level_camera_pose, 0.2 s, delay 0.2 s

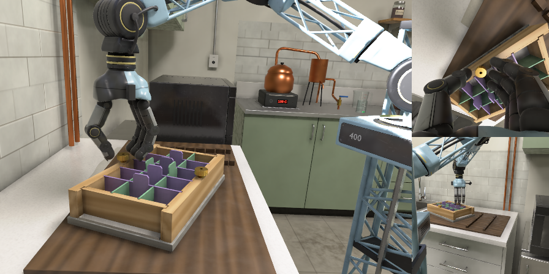R -176 214 646, 0 100 1, 84 0 55, 37, tips 0 -31 176, 30 28 178, 0 29 178, -30 28 178. Camera 331, 2 26 96, 100 -6 0
R456554412500600501584500555037t500500500i500500500m500500500r500500500

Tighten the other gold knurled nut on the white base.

R456554411500600501525499597037i500500499r500499499
